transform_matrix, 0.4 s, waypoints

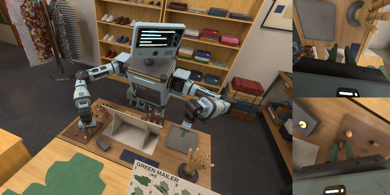R 543 -230 811, 0 1 -100, 67 -74 -1, 23. L 386 392 1030, 1 -1 -100, 100 -3 1, 23. Base. Camera 1016 369 1703, -74 -29 -60, -43 90 10
right matrix: 0.742 0.670 -0.004 0.543 0.671 -0.742 0.006 -0.230 0.001 -0.007 -1.000 0.811; gripper: 0.023
left matrix: 0.026 1.000 0.011 0.386 1.000 -0.026 -0.007 0.392 -0.007 0.011 -1.000 1.030; gripper: 0.023
base: 0.000 0.000 0.000

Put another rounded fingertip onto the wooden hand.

right matrix: 0.739 0.674 -0.008 0.543 0.674 -0.739 0.004 -0.230 -0.003 -0.008 -1.000 0.812; gripper: 0.000
